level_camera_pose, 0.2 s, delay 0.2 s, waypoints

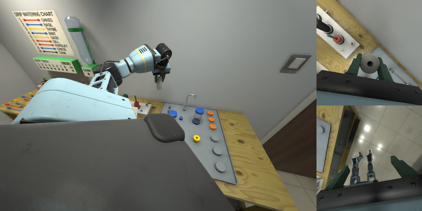R 292 259 -139, 0 100 0, 41 0 -91, 110. L 7 334 689, -10 94 33, 96 0 30, 39. Base. Head 66 39. Camera 607, 0 63 77, 100 0 0
R573565215500600500541500409110 L502584422490594533596500530039 B500500500 E500500

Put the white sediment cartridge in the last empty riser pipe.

L477584426486594532591500541033 B501500500
